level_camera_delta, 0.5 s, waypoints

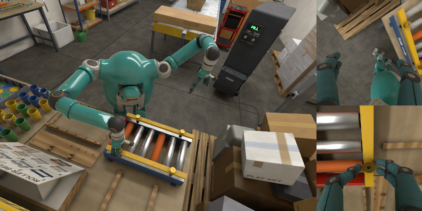R -114 782 369, -1 100 -1, -28 -1 -96, 33, tips 0 -26 145, 12 25 146, -12 24 146. L 333 592 727, 0 100 0, -78 0 -62, 126, tips 0 75 145, 12 -74 147, -12 -74 147. Base. Camera 930, 9 73 67, 99 -12 0

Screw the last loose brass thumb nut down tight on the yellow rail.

R501500500501366501490t500504500i500493500m500494500 L500500500 B500500500
